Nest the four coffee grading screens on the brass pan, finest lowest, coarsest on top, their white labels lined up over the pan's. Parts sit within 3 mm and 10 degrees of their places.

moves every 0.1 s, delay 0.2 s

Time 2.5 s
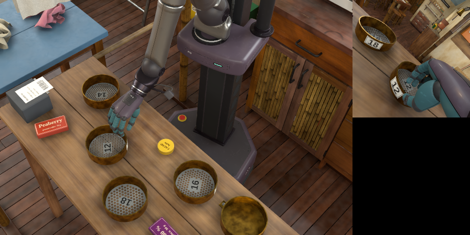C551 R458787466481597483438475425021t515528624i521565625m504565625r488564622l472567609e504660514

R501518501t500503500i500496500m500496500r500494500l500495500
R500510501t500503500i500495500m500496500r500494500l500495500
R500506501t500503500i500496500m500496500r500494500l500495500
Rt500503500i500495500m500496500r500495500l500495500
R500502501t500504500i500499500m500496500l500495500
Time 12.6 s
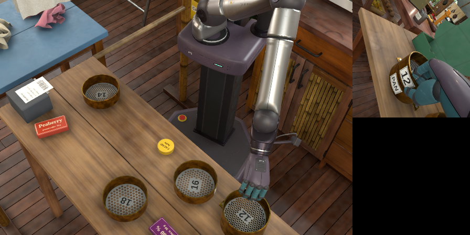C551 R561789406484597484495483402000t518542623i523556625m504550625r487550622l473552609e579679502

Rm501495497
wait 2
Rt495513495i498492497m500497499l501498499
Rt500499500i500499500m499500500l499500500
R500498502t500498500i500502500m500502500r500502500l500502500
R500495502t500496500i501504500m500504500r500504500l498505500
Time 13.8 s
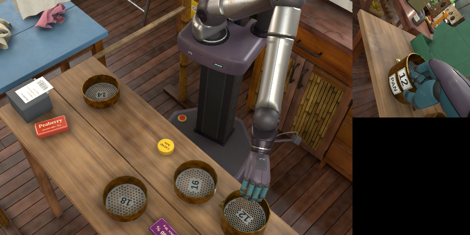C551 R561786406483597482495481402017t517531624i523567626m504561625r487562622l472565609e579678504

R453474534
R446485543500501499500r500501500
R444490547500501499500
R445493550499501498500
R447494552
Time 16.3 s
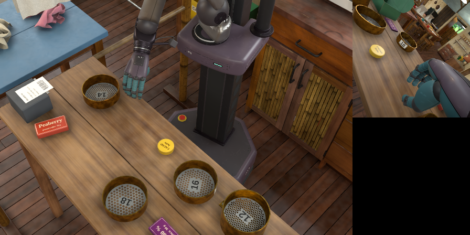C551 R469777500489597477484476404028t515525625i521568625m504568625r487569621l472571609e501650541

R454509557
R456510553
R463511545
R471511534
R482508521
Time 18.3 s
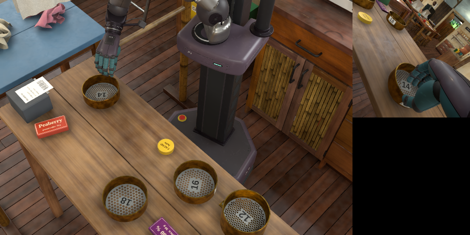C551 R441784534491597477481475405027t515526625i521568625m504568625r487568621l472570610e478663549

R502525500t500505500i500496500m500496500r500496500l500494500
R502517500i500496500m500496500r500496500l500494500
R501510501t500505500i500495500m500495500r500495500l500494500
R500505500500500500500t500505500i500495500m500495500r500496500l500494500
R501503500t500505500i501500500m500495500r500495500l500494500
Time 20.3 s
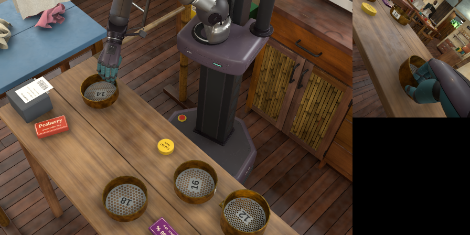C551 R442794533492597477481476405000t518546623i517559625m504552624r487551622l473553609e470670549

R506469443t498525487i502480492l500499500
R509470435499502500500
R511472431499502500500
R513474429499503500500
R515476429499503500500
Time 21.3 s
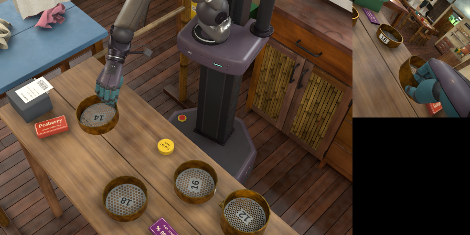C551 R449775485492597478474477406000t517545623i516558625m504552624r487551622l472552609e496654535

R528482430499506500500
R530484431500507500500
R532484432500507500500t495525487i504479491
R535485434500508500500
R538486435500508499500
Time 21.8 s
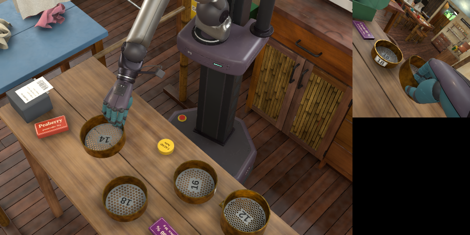C551 R459769457490597479466477409000t517545623i516558625m504552624r487551622l472552608e505652529

R541487437500508499500
R543487438500509499500
R546488440500509499500
R549488442500510500500t494525487
R553489445500510500500
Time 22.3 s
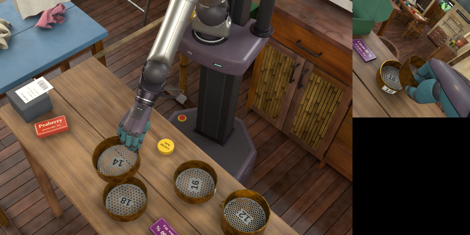C551 R474764431490598482455479413000t516545623i516558625m504552624r487551622l472552608e518653517

R556490447500510500500
R560490450499511499500
R562491454499511499500t493525487l500499500e570532480
R565493458500512499500e565534485
R567494462500512500500
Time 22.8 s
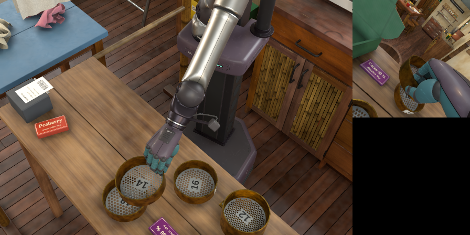C551 R495761409490598484443481420000t516545623i516558625m504552624r487551622l472552608e546661504

R569496467500513500500t492524487
R571497471500513499500
R572499476500514499500
R573500481501514499500
R574502486501515499500
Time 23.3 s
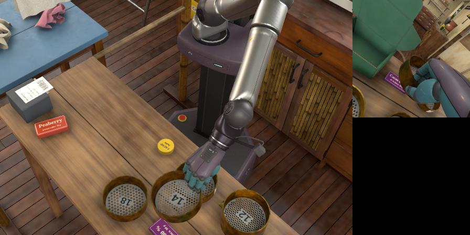C551 R519760396489599487431483430000t515545623i516558625m504552624r487551622l471553609e569675499

R575504491501515498500
R574506496501513498500
R572508501501511499500
R565509506501508500500
R555511509500506500500
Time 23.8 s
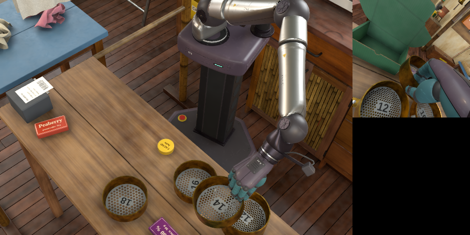C551 R548761389490599490418486445000t515545623i516558625m504552624r487551622l471553609e583689497

R541512510
R528512509
R516508506
R507504504
hold
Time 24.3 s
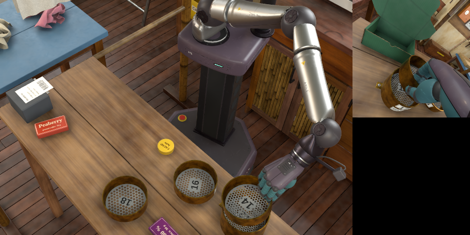C551 R569766392490599491413487452000t515545623i516558625m504552624r487551622l471553609e590697498

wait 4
R499498502
R499497503
hold
R499497503
R499498502
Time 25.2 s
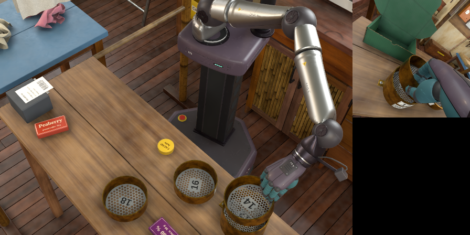C551 R571768392490599492413487452000t515545623i516558625m504552624r487551622l471553609e590698499

hold
Rt492525486m501493496l501498499
hold
R501499502500498502500
R503502501500494505500
R504506501500492507500
R503509501500493506500
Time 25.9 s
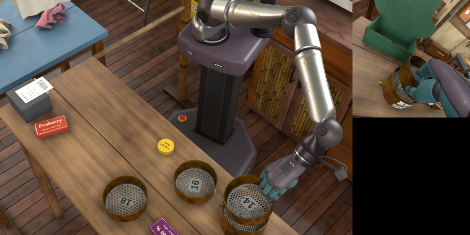C551 R571768393490599492413487452000t515545623i516558625m504552624r487551622l471553609e590698499

R500511502
R498512502
R496512502
R496509501
R495507501500500502500
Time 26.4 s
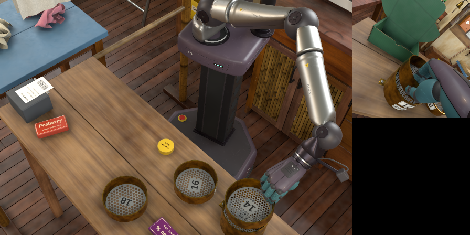C551 R571772392485598491418482445000t515545623i516558625m504552624r487551622l471553609e593700500

R497506501499500505500
R499507501499500507500
R502509502499500509500
R503509502499500509500
R503509502499500508500
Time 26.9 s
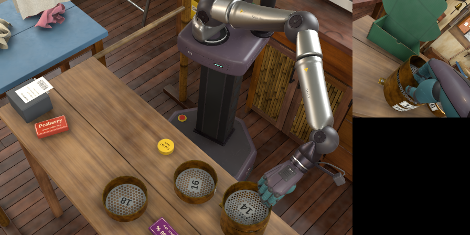C551 R570776392482598491419479445000t515545623i516558625m504552624r487551622l471553609e594703500

R503506502499500506500
Rt493525486l502498500
hold
hold
hold
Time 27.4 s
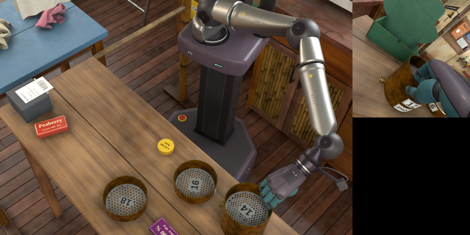C551 R571779392473596490421472445000t515545623i516558625m504552624r487551622l471553609e596709500

Rt496514493i504487495m500496498l500499499
Rt500501500i500499500m500499500l499500500
R499497501t500498500i499502500m500502500r500502500l500502500
R499495501t499497500i498504500m500504500r500505500l500503500
R499488501t498489500i499509500m500511500r500508499l500511500
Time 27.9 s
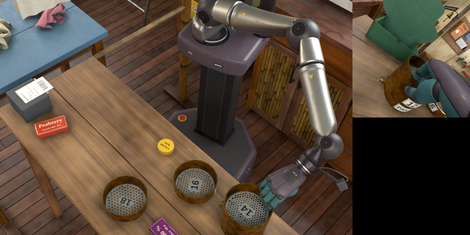C551 R571779392472596490421471445000t517543624i517559625m503552625r487551622l472553609e596710500

R499478502t498481500i500513500r500513500l500513500
R497465505t499483500i502507500m500508500r500510500
R493455510t500491500i504501500m501507500r500510501l500509500
R480457521m501505500l501505500
R468466532500499499500i503498500
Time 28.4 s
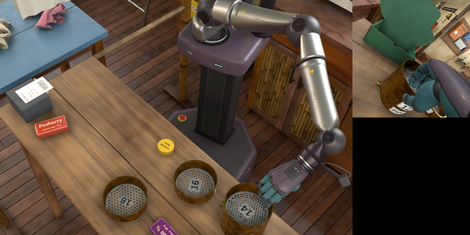C551 R571772393472595489421471445027t515525624i517570625m503564625r487564621l472567609e596707501

R457481540
R452494544500498499500
R450506545500498499500
R450515545500498499500
R452524543500498498500
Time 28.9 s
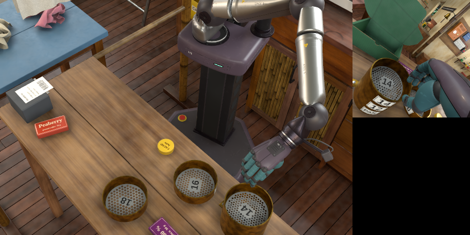C551 R557762405473596489422472444028t515525624i521568625m504569625r487568622l473571609e597691511

R455530541500497498500
R460536537500497497500
R466539533500497497500
R475538525
R484533518500498499500
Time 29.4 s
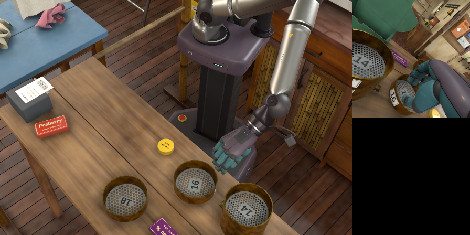C551 R539773421476596488423474441028t515525624i521568625m504569625r487568622l473571609e597685518

R491522510
hold
hold
hold
hold
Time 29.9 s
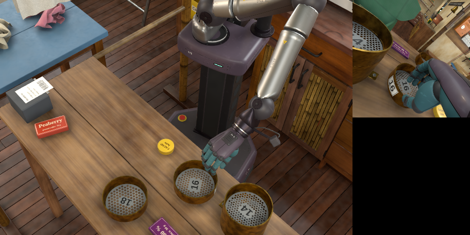C551 R534783426478597487424475440028t515525624i521568625m504569625r487568622l473571609e599690516

hold
hold
R500500501
hold
R500500500
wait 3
R500511502t500504500i500496500m500496500r500494500l500495500
R500522502
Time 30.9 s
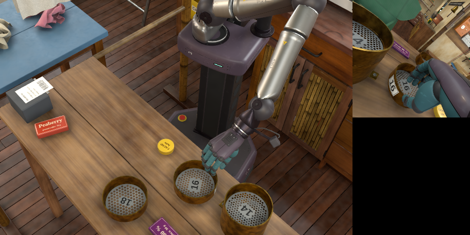C551 R534784426478597488424475440028t515525624i521568625m504569625r487568622l473571609e599690516

R500530501t500504500i500496500m500496500r500494500
R499530501t500504500i500495500m500496500r500494500l500495500
R499524501m500496500r500494500l499495500
R499517501t500503500i500495500m500496500r500494500l500495500
R500510501t500503500i500495500m500496500r500494500l500495500
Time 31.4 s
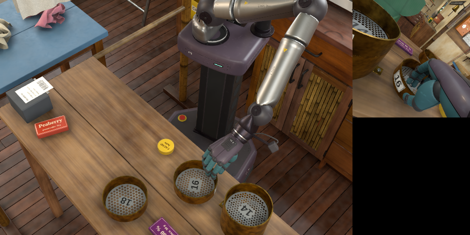C551 R534792426478597488424475439019t515529624i521564625m504564625r487561622l473565609e601696513

Rt500504500i500495500m500496500r500494500l500495500
R500502501i500499500m500496500l500495500
R500501501t500504500m500496500l500495500
R500501501t500504500m500496500l500496500
Rt500504500m500496500l500497500
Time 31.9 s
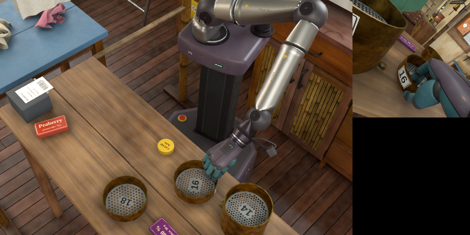C551 R534796426478597488424475440008t515534624i521558626m504558625r487552622l473557609e602700512

Rt500504500m500496500
Rt499504500m500496500
Rt500506498i500495498m500500499r500499500
Rt502518493i500489496m500497498
Rt503528485i499483493m500494496
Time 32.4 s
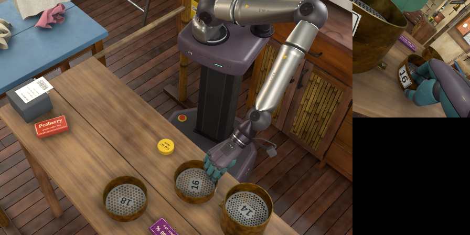C551 R534797426478597488424475439001t515539625i521559626m504552625r487551622l473553610e602701512

Rt503530484i499482492l501497499
R499498501t501525488i499483493
R499491501t500520491m501494497
R499482501t500523488i500481492m501493496l501497499
R500469500500498500500t500525487i500480492m501492496
R501458499500496500500t499522489i500482493m500494497
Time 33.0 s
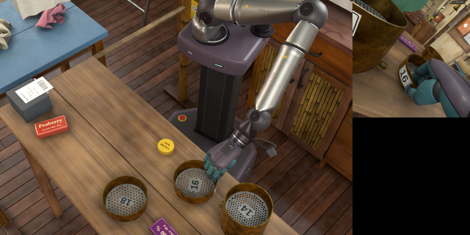C551 R534797426478597488424475439000t518544623i520558625m504551624r487551622l473553609e602700512

R503445498501490499500t498524488i499481492m500494497
R504435498501484498500t498525487l500497499
R505428497502479498500
R506427496502476498500t497526487
R509430493502475498500
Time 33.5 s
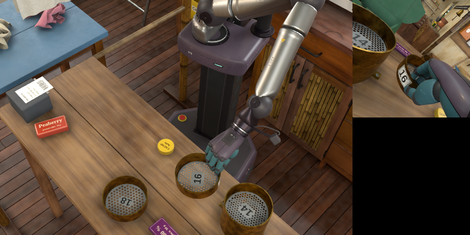C551 R535780425481597487430477433000t519543623i523557625m504550624r487551622l474553609e596685517

R513434489502475497500
R518440485502474497500
R523447481502474497500t496526486m501494496l500496499
R528460477501474498500
R533474474501474498500
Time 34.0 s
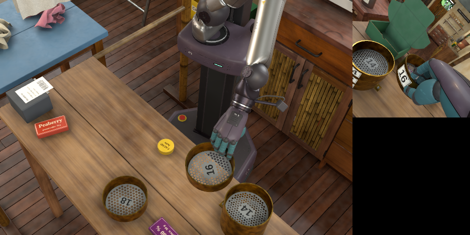C551 R540754422490598486455482412000t519543623i524557625m504550624r487551622l474553609e572658526

R535493475501474497500t495526487m500494497l500497499
R534509477501475497500
R529522482501478497500
R524530486501482497500
R517531491500488498500
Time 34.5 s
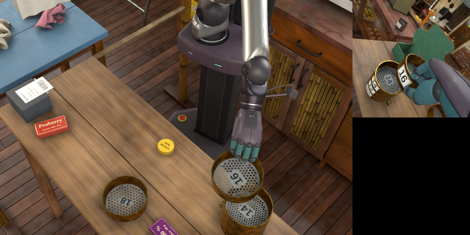C551 R552746412498599487488487402000t519543623i524557625m504550624r487551622l474553610e551652522

R510527496500493498500t494526486i496481491l500496498
R505518499
hold
Rt496524488m501492496l501498499
R500500502499500500500
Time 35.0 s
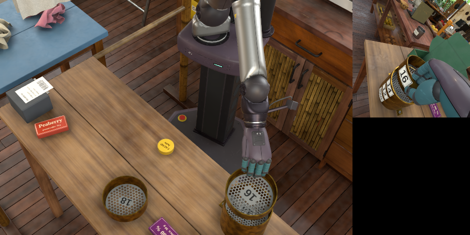C551 R559756408502599488504488401000t517543623i519557625m504550624r487551622l474552609e544656512

Rl500499500
hold
R500498502498499501500
R500500503495496502500
R501503504491493503500
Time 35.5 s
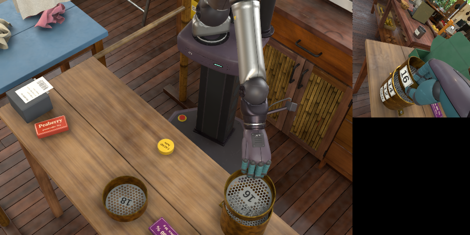C551 R560758408503599488505488401000t516543623i516557625m503550624r487551622l473551609e544656511

R501507503491493503500t495524488i504480492m502492495l499498499
R500509502
R499511500
R498512499t495525487m500493496l499500500
R498511498
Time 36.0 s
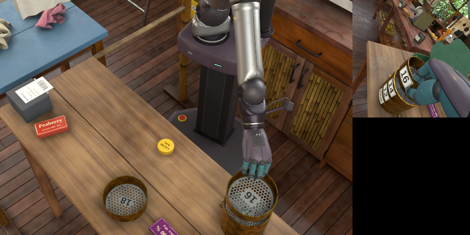C551 R560760408501598480512480403000t516543623i516556625m505550624r487551622l472551609e545657511

R498508498498500501500
R498507498496500501500
R499507500494500502500
R500509502493500503500
R501509504492500503500
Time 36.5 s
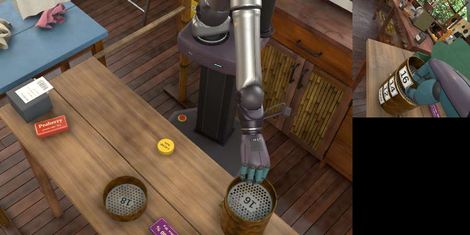C551 R559764407501598479513479403000t515543623i516556625m505551624r487551622l472552609e546659508

R501508504492500503500
R501507505493500503500
R501504504494500502500
R500501503t494524487i503480490l499498500
hold
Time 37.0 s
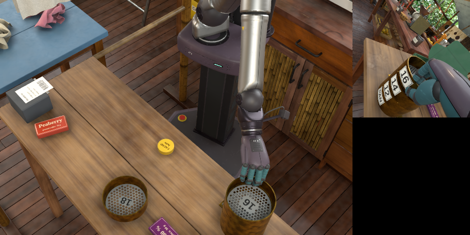C551 R559768407497595470513471405000t515543623i516556625m505551624r487551622l472552609e556662507

Ri502481491l499499500
Rt491526486i497485493
Ri496486494m500495497
R502499502
R501494501t491525487i498483493l501498499
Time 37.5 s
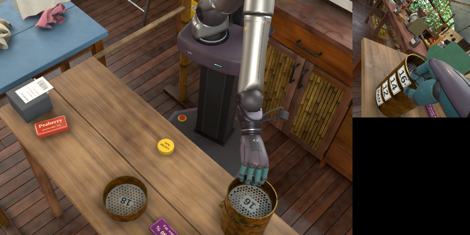C551 R559769407496594467513468406000t519541623i524556625m505549624r487551622l472552610e559662508

R500489501500499500500
R500485501503500499500
R498482501506502497500i500481491l502497499
R498481501509503495500
R497481501510504495500
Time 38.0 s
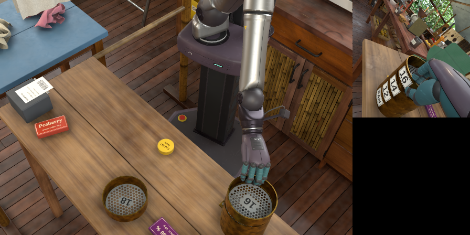C551 R560767407497595468514469406000t516542623i519557625m505551624r487551622l471552609e557661509

R497481500510504494500
R497481501509503495500
R498485501506502496500t492524488i500482492l502496498
hold
hold
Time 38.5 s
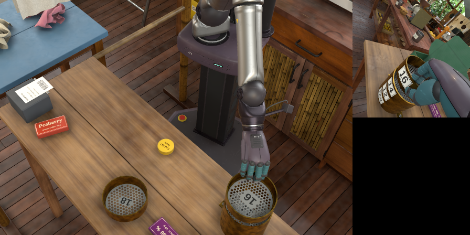C551 R559761407502598481507481402000t516542623i520557625m505551624r487551622l472553610e546657511

R500497501500500500500
hold
R499498501
R500499502
R501503502498501500500
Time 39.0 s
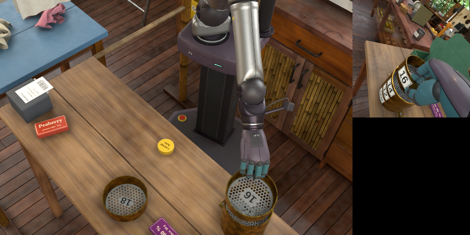C551 R559759407504599485506485401000t516542623i520557625m505550624r487551622l472552609e543656511

R502507502496501500500
R501511501
R500512500497501501500l503496499
R499510498
R498508497498500501500
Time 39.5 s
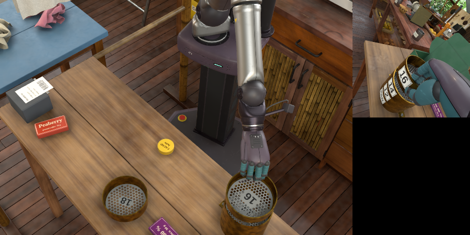C551 R560761407504598482505482402000t516542623i520557625m505550624r487551622l472552609e546657510

R499507498496500501500
R498507499494500502500
R500508502492500503500
R501508504491500503500e533509500
R501509505492500503500e532510500
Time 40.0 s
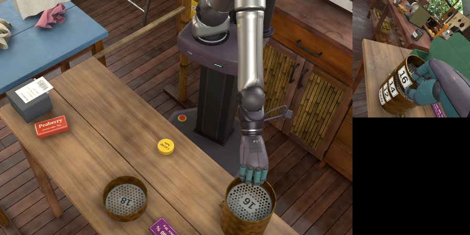C551 R559765406502598478505478403000t516542623i520557625m505551624r487551622l474552610e550660508

R501507505493500503500e528509501
Ri500483493l500496498e519507501
hold
R499499502
Rt492525487i497485493
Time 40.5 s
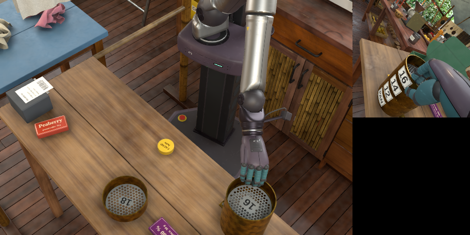C551 R559769407499595470506470405000t516541623i522557625m505550624r487551622l474552609e560662508

R500498502499500500500
hold
R499498501i500482492
R499498501499502500500
R499498501499504500500
